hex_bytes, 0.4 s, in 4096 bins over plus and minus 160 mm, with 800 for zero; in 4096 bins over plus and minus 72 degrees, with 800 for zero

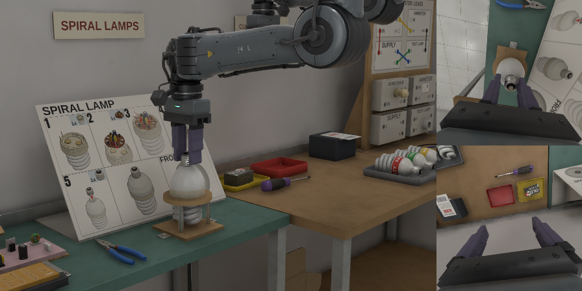R 128 77 1602, 0 100 0, -72 0 -70, 94. L -65 255 1130, 0 100 0, -71 0 71, 36. Base. Camera 415, 0 20 98, 100 0 0

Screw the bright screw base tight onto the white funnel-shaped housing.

8008008008008008000007FD8097F28047FB2C79CA800800800
